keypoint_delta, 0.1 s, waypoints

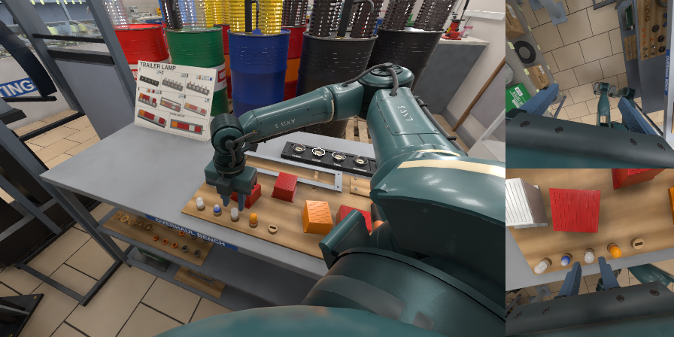R -49 403 336, 0 100 1, 94 0 -35, 32. L -515 123 -33, 1 100 1, 77 -1 64, 110. Base. Head -40 40. Camera 479, 0 65 76, 100 0 0

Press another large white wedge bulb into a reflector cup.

R500506500 L501500501498501498499498498 B500500500 E504499
